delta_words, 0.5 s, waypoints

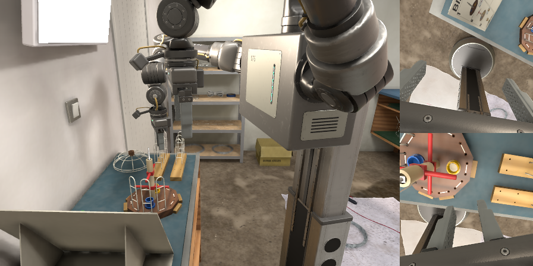R -165 394 950, 0 100 -1, -33 1 94, 32. L -39 166 524, 0 100 0, -19 0 98, 110. Base. Camera 1451, 0 34 94, 100 1 0

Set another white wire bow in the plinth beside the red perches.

R left 44 down 29 away 153 cw 19 L up 1
